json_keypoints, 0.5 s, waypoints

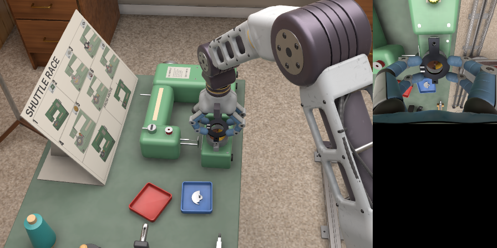R 602 -496 102, 1 -1 -100, -100 -1 -1, 45, tips 19 -31 133, 18 30 130, -18 30 131, -18 -31 131. Base. Camera 550 275 999, 11 -65 -75, -99 -12 -4
{"arm": {"points": [601.7, -495.4, 221.9, 634.6, -495.9, 102.1, 570.0, -496.6, 101.8], "thumb": [18.6, -30.5, 132.9], "index": [18.4, 30.0, 130.4], "middle": [-18.4, 29.7, 130.8], "ring": [-18.4, -30.5, 130.8]}, "base": [0.0, 0.0, 0.000]}

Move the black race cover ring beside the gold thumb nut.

{"arm": {"points": [602.6, -613.4, 232.1, 628.1, -614.0, 112.3, 578.4, -614.6, 112.0], "thumb": [18.6, -24.8, 131.0], "index": [18.4, 20.2, 127.5], "middle": [-18.4, 17.9, 126.8], "ring": [-18.4, -18.4, 126.7]}}
